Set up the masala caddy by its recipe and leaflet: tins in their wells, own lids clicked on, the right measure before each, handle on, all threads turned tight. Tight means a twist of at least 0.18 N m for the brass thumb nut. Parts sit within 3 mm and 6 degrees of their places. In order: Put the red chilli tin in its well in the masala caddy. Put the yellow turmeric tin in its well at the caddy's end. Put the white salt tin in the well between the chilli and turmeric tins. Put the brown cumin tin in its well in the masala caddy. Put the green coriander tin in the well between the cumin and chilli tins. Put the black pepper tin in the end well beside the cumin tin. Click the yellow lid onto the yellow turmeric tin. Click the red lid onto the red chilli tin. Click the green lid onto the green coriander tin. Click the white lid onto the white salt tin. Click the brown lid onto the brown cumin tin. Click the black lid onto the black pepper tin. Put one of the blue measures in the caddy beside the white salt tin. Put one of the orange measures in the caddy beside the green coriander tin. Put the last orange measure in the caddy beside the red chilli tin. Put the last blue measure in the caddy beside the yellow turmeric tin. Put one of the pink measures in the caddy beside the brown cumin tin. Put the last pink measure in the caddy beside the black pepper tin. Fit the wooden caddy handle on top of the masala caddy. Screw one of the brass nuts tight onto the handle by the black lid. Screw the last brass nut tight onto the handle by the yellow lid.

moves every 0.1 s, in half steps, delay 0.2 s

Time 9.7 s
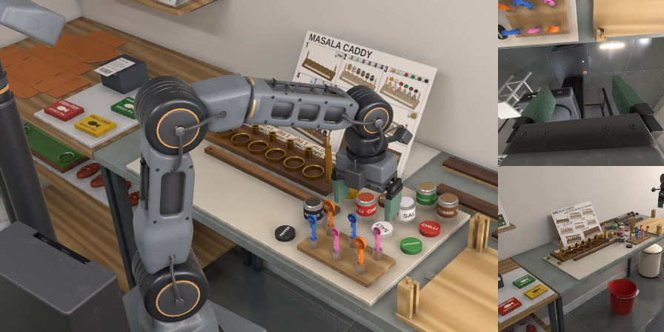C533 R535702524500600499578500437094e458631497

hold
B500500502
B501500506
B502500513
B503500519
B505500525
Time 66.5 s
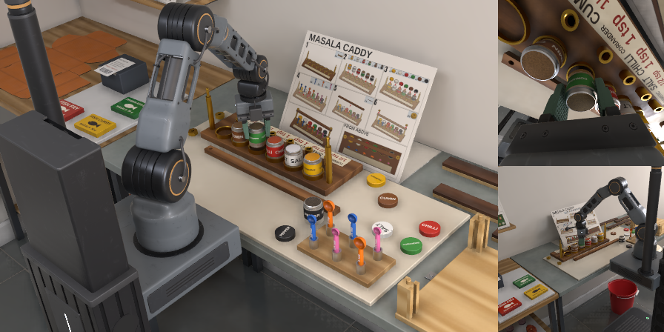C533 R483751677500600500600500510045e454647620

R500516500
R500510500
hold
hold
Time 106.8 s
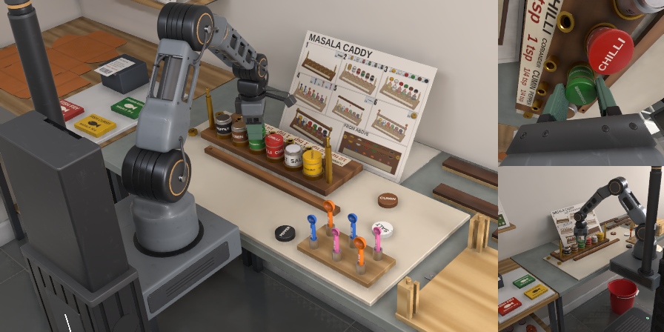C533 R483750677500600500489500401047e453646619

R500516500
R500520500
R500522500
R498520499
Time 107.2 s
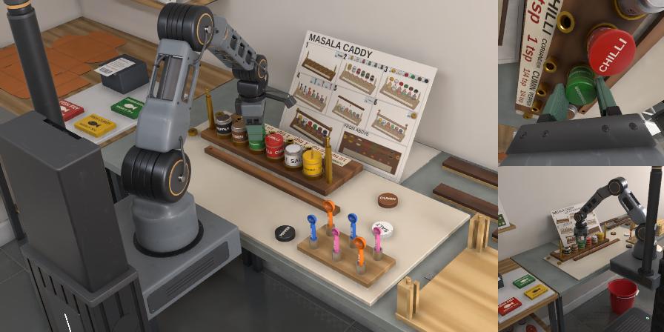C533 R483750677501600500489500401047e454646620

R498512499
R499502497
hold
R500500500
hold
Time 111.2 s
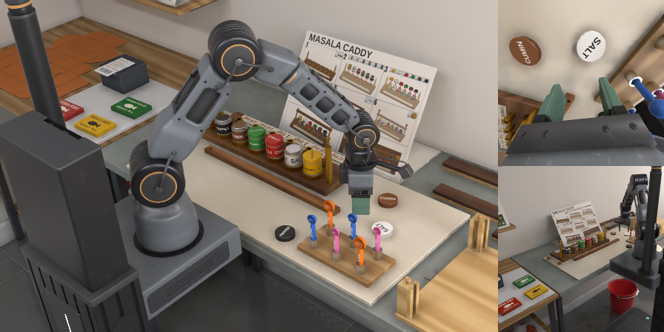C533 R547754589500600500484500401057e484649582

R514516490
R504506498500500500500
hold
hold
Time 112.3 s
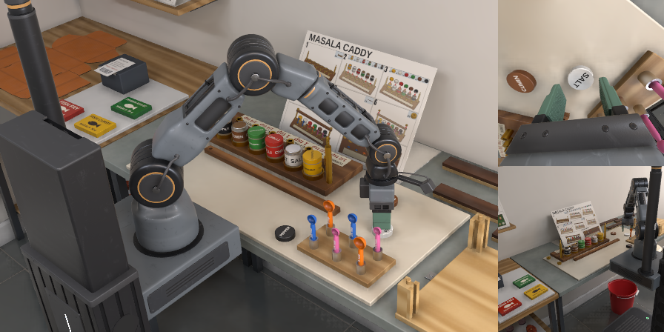C533 R551761586500600500484500401057e490655581

R498518499
R500506500
hold
hold
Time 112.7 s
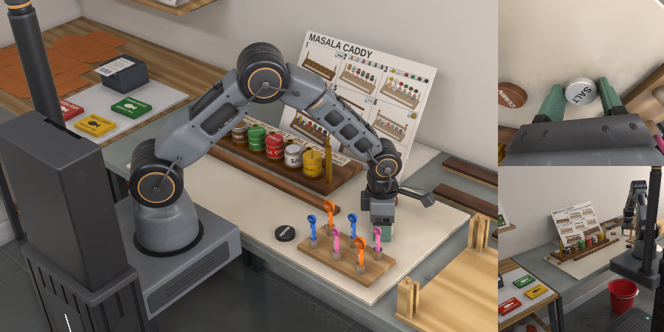C533 R552767586500600500484500401057e492658581

R500500500500500500460
R500500500500500500460
R500500500500500500460
hold
R500500500500500500460
R500500500500500500490
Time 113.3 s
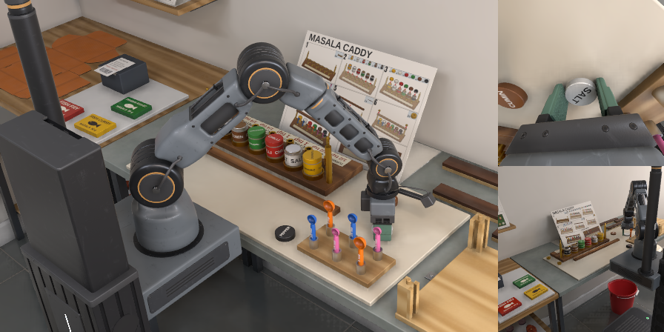C533 R552767586500600500484500401047e492658581

R499486502500500500490
R495460504500500500490
R480444515
R454444534
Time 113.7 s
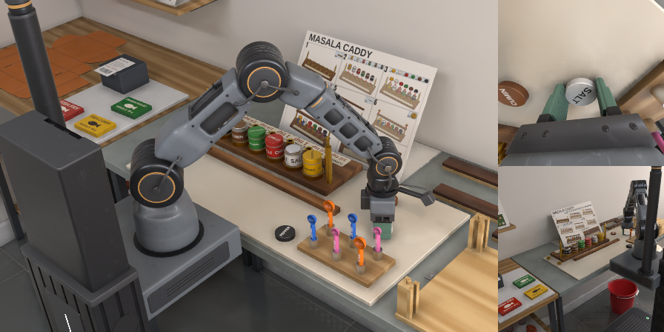C533 R552763586500600500484500401047e490655581

R434452549
R422466556
R417478557
R415480560
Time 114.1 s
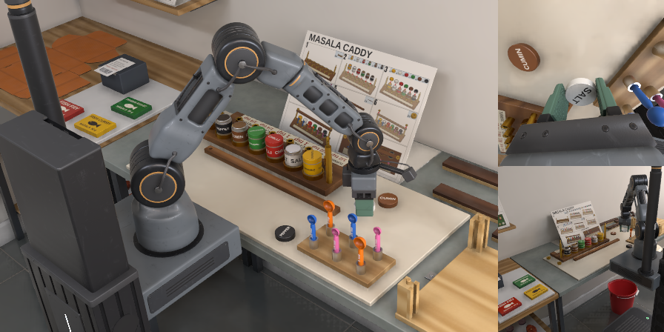C533 R536752597500600499484500401047e478645585

R415480563
R417480564
R422480567502500501500
R427480571
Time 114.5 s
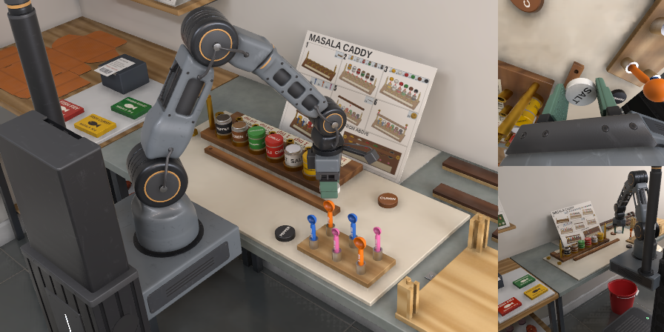C533 R520748609501600499484499401047e465638589

R433480575
R442480584
R459480591
R483482598
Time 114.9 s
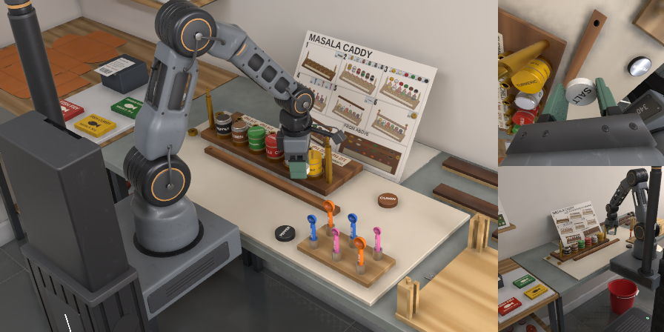C533 R504743629501600499484500401047e455635592

R504488600
R516494599
R518508579
R512528545
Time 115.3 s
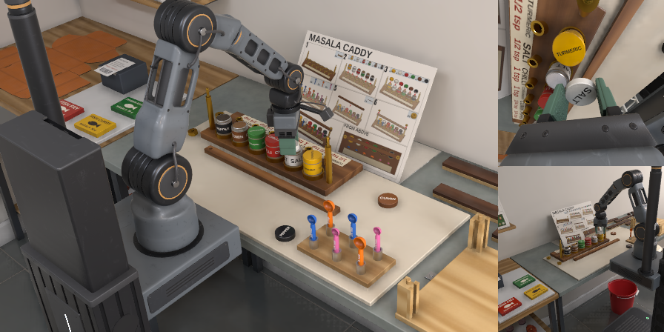C533 R505741650500600499484499401047e457638601

R506530519
hold
R500502500
hold
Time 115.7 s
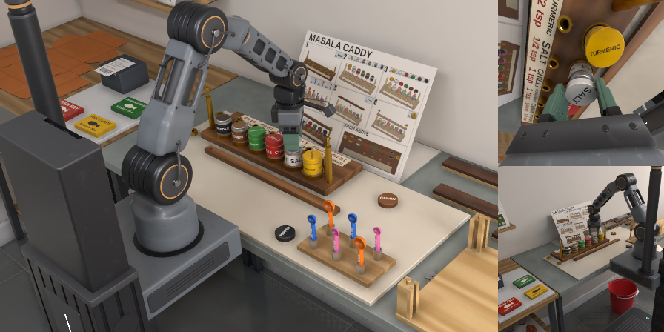C533 R506745654500600500484500401047e461642606

hold
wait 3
R500510500
R498520499
R497520501
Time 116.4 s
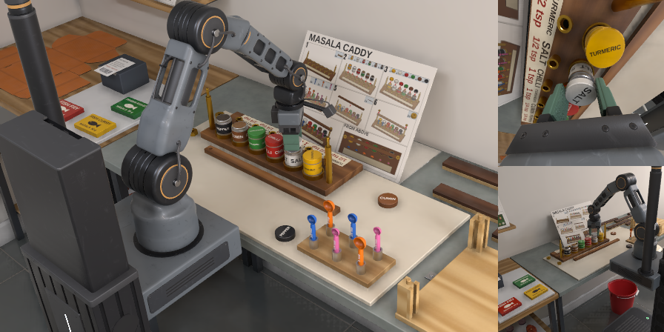C533 R506746654500600500484500401047e461642607

R500516500
R500510500
R500504500
hold
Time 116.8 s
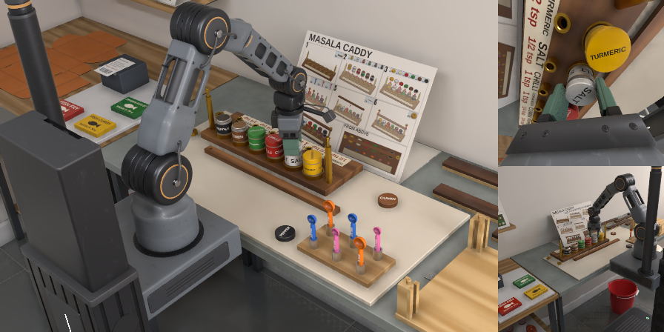C533 R506750653500600500484500401047e462643608

hold
R500508500
R500514500
R500518500
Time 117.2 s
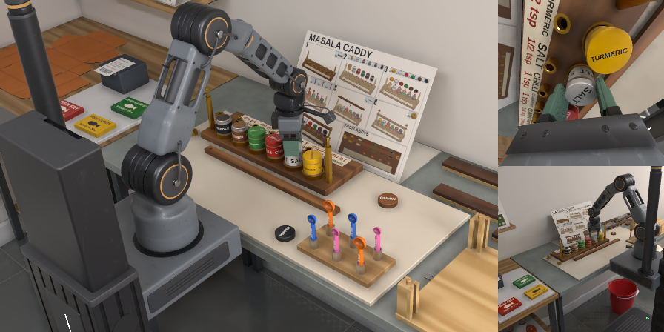C533 R506750654500600500484500401047e463643608

R500522500
hold
R498520499
R498512499
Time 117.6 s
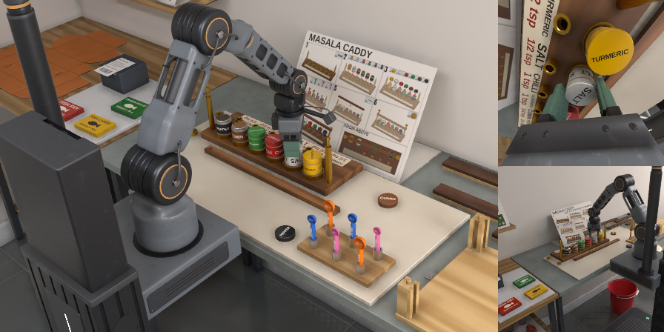C533 R506750654501600500484500401047e463644609

R498504499
R498502499
hold
hold
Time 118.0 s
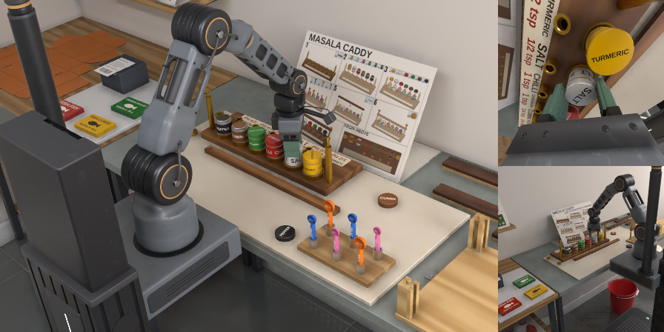C533 R506750654500600500484500401047e463643608

R498502499499500502510
R498502499499500502509
hold
hold
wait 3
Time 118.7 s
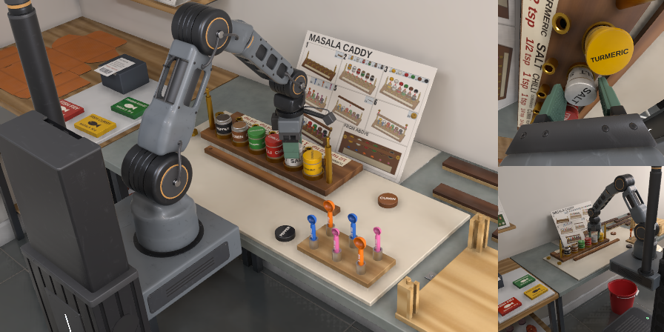C533 R505751653500600500484500401056e463643609

hold
R502500501500500500460
R502500501500500500460
R500500500500500500460
R500500500500500500490
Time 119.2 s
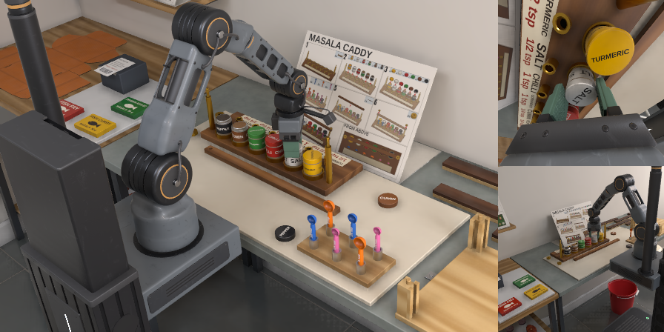C533 R506751654500600500484500401047e463644609

R500500500500500500490
R500500500500500500490
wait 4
R500506500
R500512500
R500520500
R500526500
R500528500
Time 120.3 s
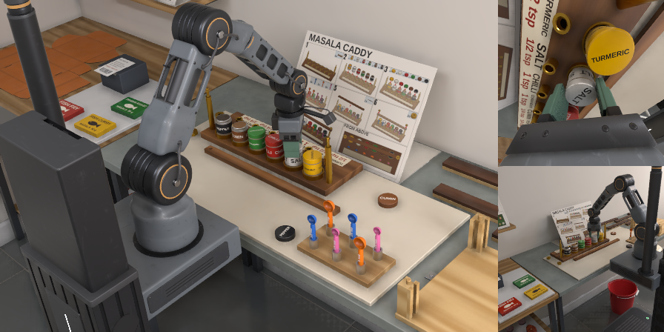C533 R506751654500600500484500401047e463644609

R500524500
R498510499
R498498499
R498496499
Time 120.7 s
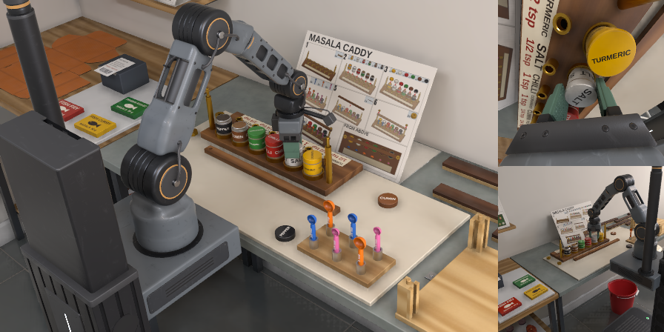C533 R506751654500600500484500401047e463644609

R500496500
hold
hold
R500498500501500498510
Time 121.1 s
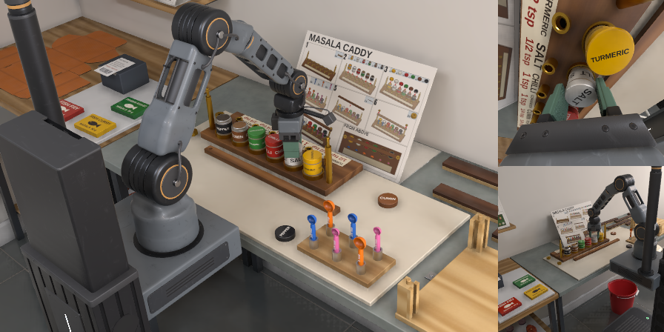C533 R506751654500600500484499401047e463644609

R500500500501500498509
hold
hold
hold
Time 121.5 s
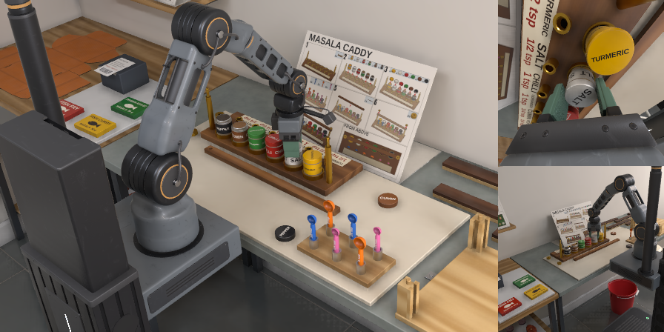C533 R506751654501600500484500401054e463643609

hold
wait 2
R500500500500500500460
R500500500500500500460
R500500500500500500460
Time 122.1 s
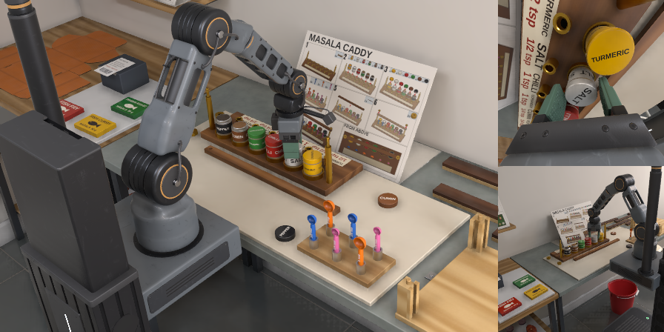C533 R506751654501600500484500401048e463643608

R500500500500500500490
R500500500500500500490
R500500500500500500490
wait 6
R500500500500500500510
R500500500500500500509
hold
hold
hold
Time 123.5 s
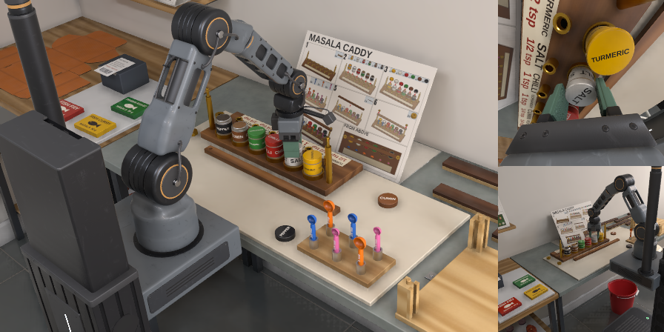C533 R506751654501600500484500401047e463643608

hold
hold
hold
R504474498
R514450497
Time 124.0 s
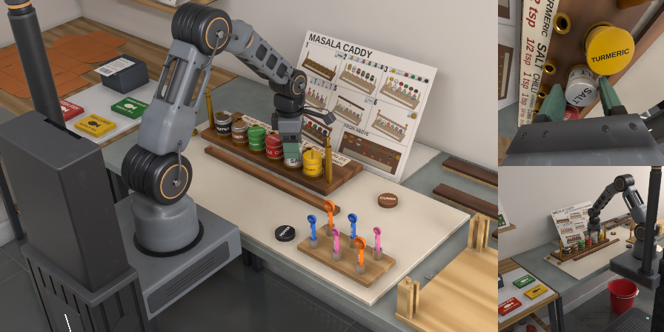C533 R506750654500600500484500401056e463643608

R544452496
R576468496
R596490496
R601504492
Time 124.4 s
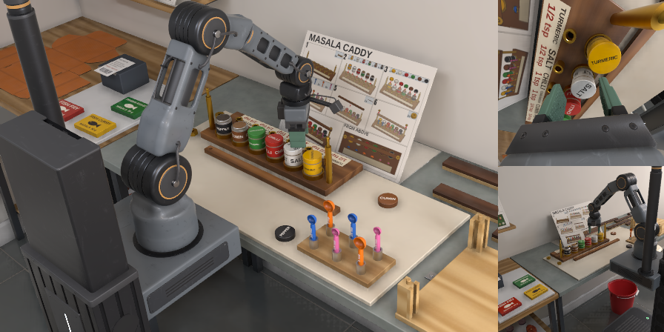C533 R515741653501600500484500401056e464643606

R600512486
R598514475500500500500
R588514457
R578512440
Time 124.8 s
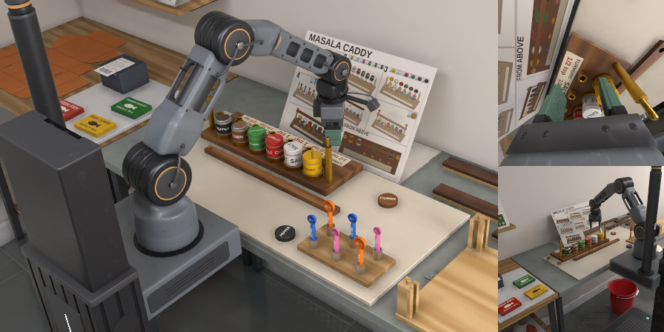C533 R540743648499600500484500401056e477652607

R566512426
R554512416
R541510409
R535514407
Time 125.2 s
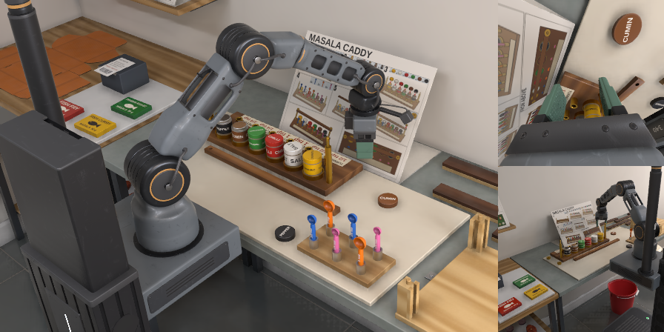C533 R553746631500600500484500401056e485656602

R530530414
R525548429
R514550459
R506542485
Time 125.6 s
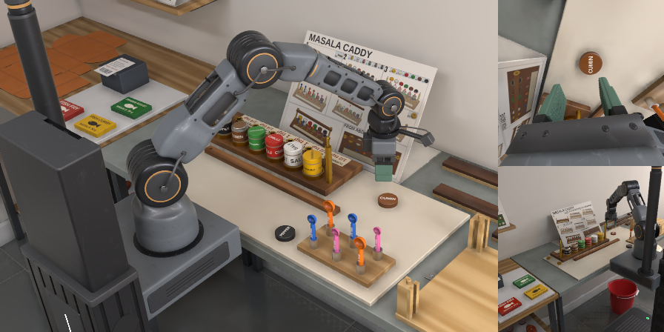C533 R559754614500600500484500401056e490658594

R501524496
hold
hold
hold
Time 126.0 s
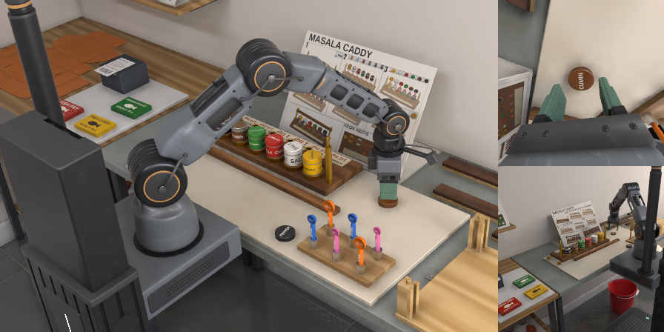C533 R560758613500600500484500401056e492661594

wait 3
R499522502
R499542502
R500544500
R500534500
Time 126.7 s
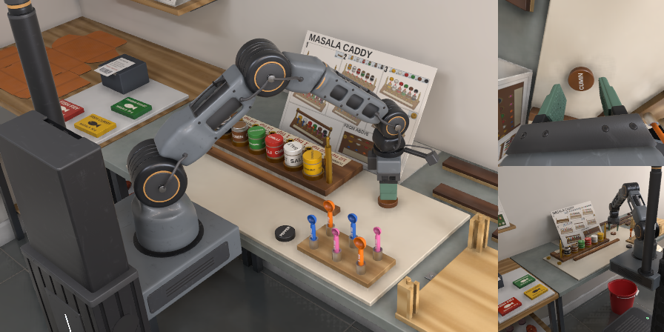C533 R559761613500600500484500401056e494663594

R500518500
hold
hold
R500500500500500500460
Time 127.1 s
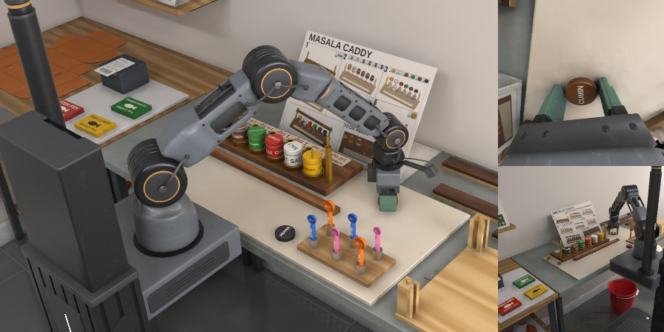C533 R560767613500600500484500401056e495666595

R500500500500500500460
R500500500500500500460
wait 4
R500500500500500500460
R500500500500500500490
R500500500500500500490
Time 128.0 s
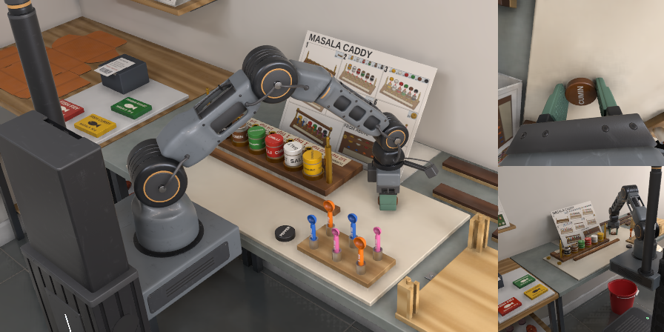C533 R560767613500600500484500401047e495666595

R500496500500500500490
R500472500
R499444502
R493420510
R486412527
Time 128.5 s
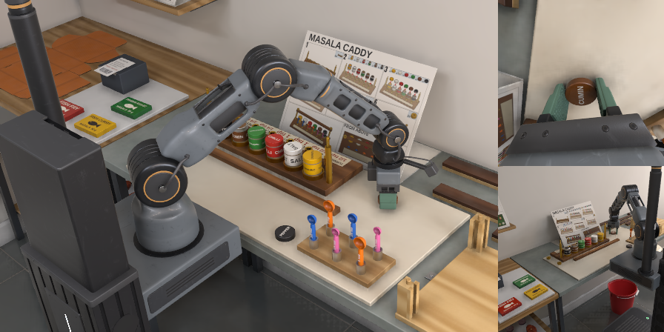C533 R560761613500600500484500401047e493662594

R472430554
R458458575
R451480588
R451490592
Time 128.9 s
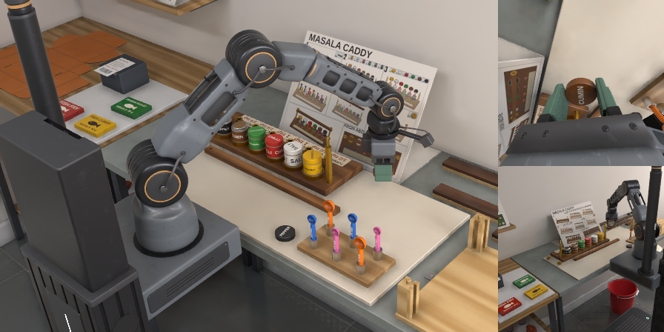C533 R553746625500600500484500401047e485654597

R448494596
R445494593
R442494587
R436494585
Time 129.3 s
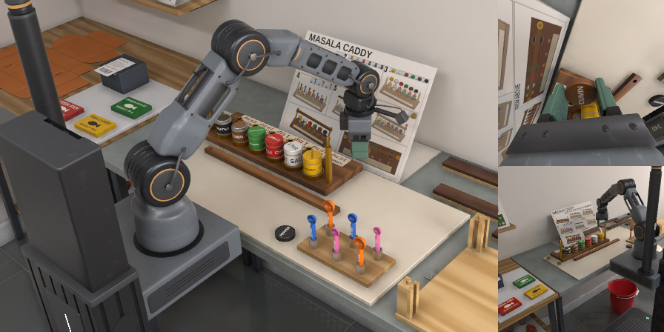C533 R543744643500600499484499401047e479653606

R432496580
R426494575
R418494569
R415492563
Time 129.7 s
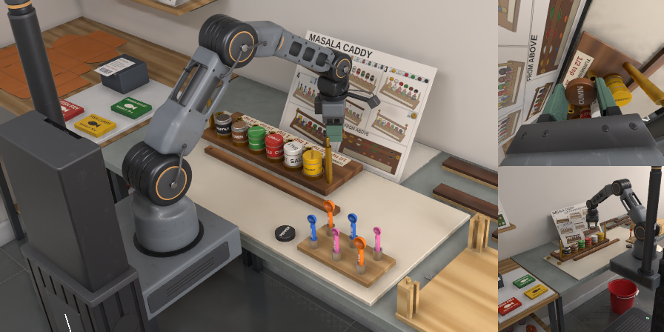C533 R527743663500600499484500401047e472652613

R411494555
R408494548
R403494542
R401494538
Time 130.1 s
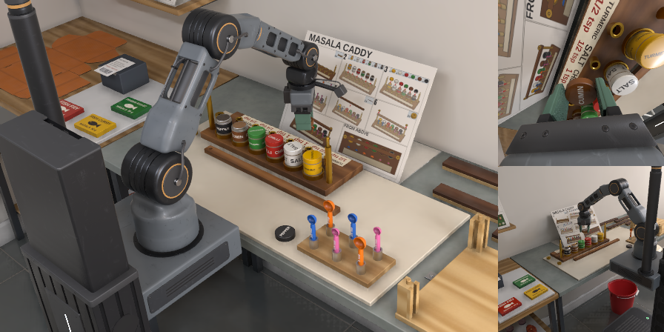C533 R510742674501600500484500401047e463649617

R401494534
R401494534
R401500534
R411508530
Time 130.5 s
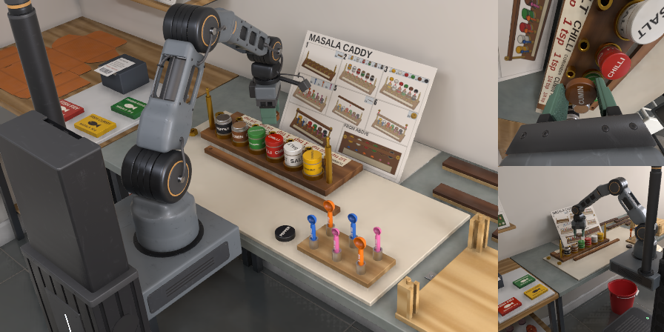C533 R487740683501600500484500401047e453646619

R439522521
R473532511
R493524503
hold
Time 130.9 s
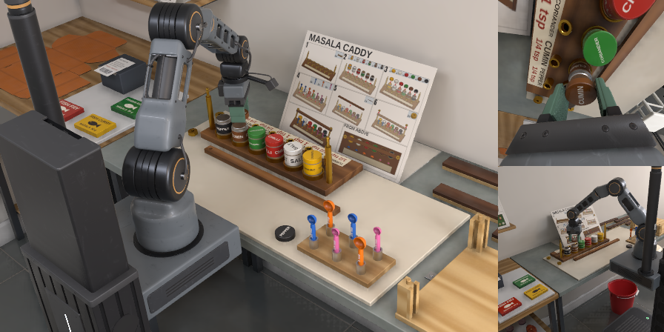C533 R471745689501600500484500401047e448647623

hold
hold
hold
hold
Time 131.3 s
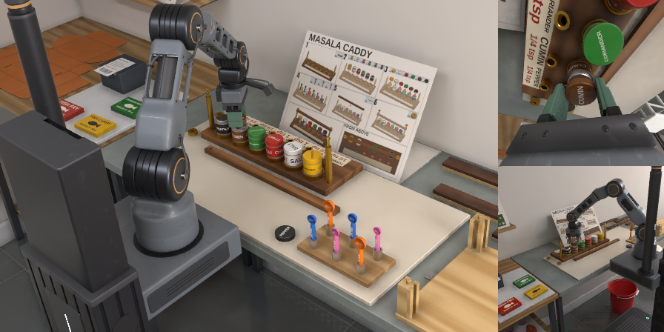C533 R471746689500600500484500401047e448647623

hold
R504508501
R506516502
R503518502
R502516501
R500510500
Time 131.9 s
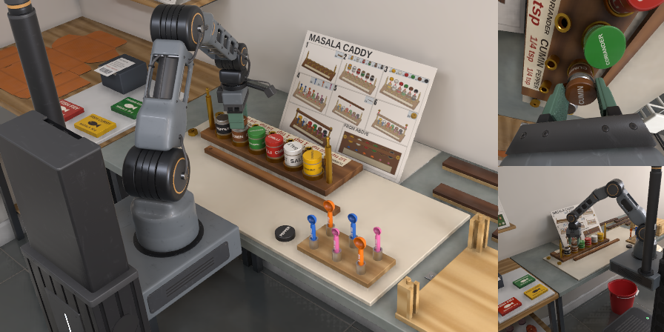C533 R471748689500600500484500401047e449649625

hold
hold
hold
R500506500
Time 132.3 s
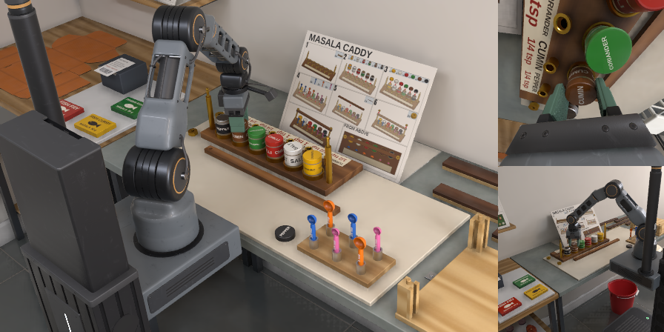C533 R471750689500600500484500401047e449649625

R500514500
R500518500
R501522498
hold
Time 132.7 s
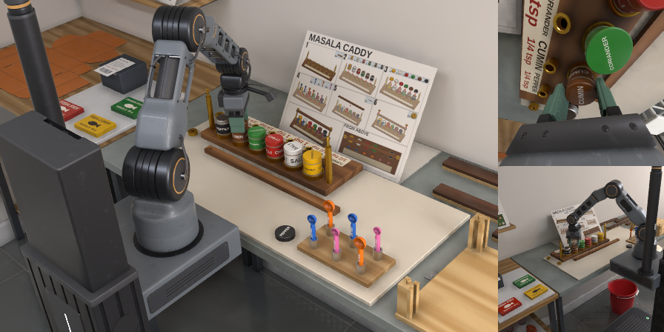C533 R471750689500600500484500401047e449649626

R500520500
R500512500
R500502500
R500500500
hold
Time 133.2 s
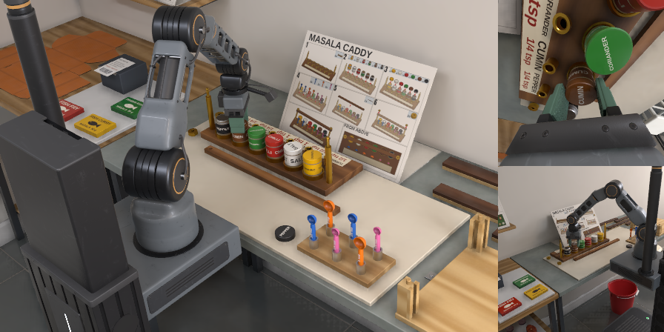C533 R471750689500600500484500401047e449649625

hold
R500500500500500500510
hold
hold
hold
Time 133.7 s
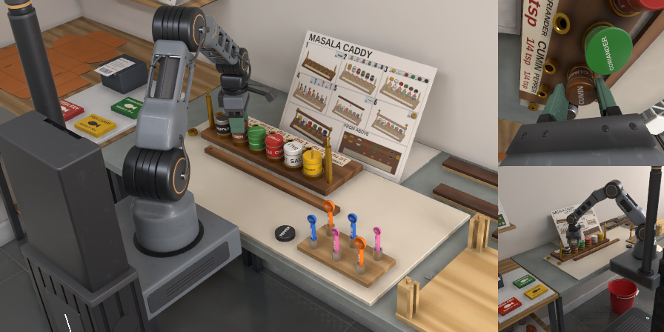C533 R471750689500600500484500401050e449649625

hold
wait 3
R500474500
R500444500
R500418500
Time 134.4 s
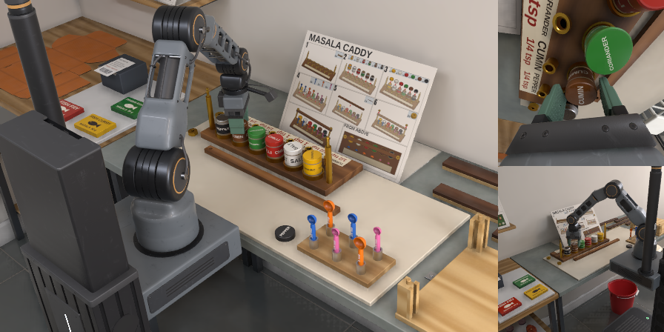C533 R471748689500600500484500401057e449648624

R500408500
R500424500
R500448500
R500476500
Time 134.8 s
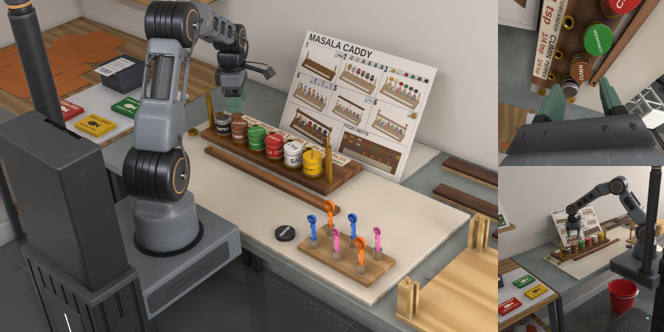C533 R471730689501600500484500401057e446643617

hold
R502500501
hold
hold
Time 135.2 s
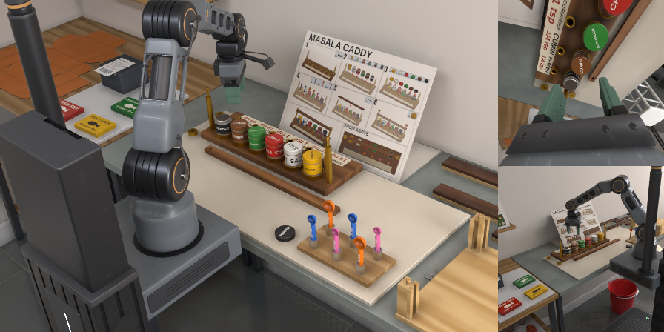C533 R471727689501600500484500401057e446642616

B495500500
B490500500
B491500500
hold
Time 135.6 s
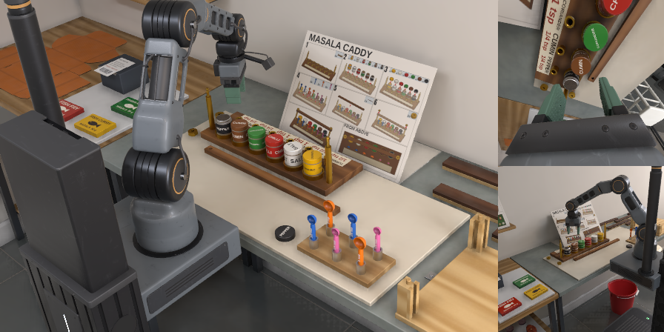C533 R470727687500600500484500401057e444642615

hold
hold
hold
hold
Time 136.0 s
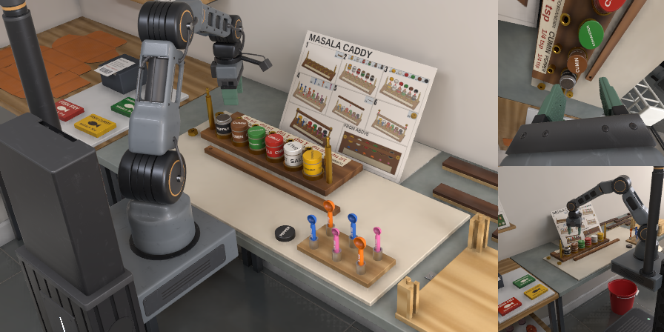C533 R469727687501600500484500401057e444642614

hold
R507508473
R516516445
R521520424500498500500
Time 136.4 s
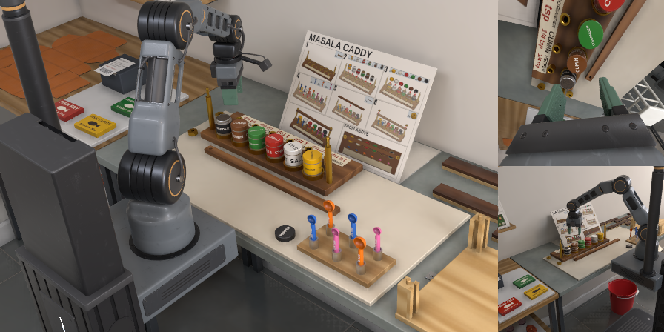C533 R470728683500600500484500401057e444641613

R526524411
R527528405
R528528400500498500500
R528528400
